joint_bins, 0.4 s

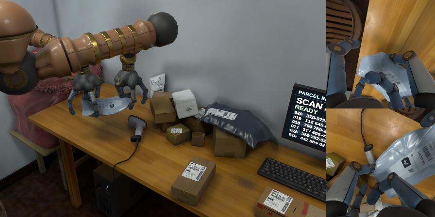R joints 28 99 -114 98 100 -65 1, 670 -82 176, -5 2 -100, 44 90 -1, 99, tips 0 -29 180, -26 0 113, 0 90 179, -77 0 179. L joints 37 79 -100 121 74 -84 -31, 546 50 171, 3 -6 -100, 43 90 -4, 99, tips 0 36 179, 90 0 179, 0 -82 182, 26 0 113. Torso joints 350. Camera -268 -990 875, 70 52 -49, 60 -80 0

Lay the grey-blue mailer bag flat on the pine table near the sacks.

100 122 127 111 129 129 175 111 128 128 128 128 128 128 128 128 128 128 128 128 163 137 118 125 131 139 57 110 128 128 128 128 128 128 128 128 128 128 128 128 127
